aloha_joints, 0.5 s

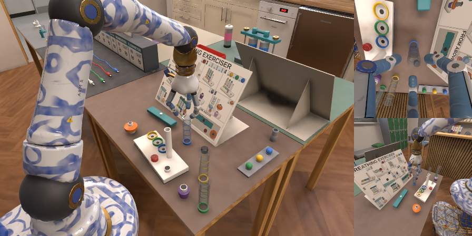R joints -22 30 -26 94 15 60 32, 541 24 152, -1 0 -100, 76 -65 -1, 48, tips 0 -32 147, 28 16 147, -28 16 147. Torso joints 502. Base. Camera -23 -377 658, 62 49 -61, 59 -80 -3
[-0.378, 0.522, -0.448, 1.641, 0.254, 1.043, 0.566, 0.34, 0.000, -0.032, 0.147, 0.028, 0.016, 0.147, -0.028, 0.016, 0.147, 0.502, 0.000, 0.000, 0.000]

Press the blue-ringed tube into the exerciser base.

[-0.364, 0.545, -0.439, 1.661, 0.268, 0.997, 0.548, 0.27, 0.000, -0.028, 0.146, 0.022, 0.012, 0.145, -0.022, 0.013, 0.145, 0.502, 0.000, 0.000, 0.000]
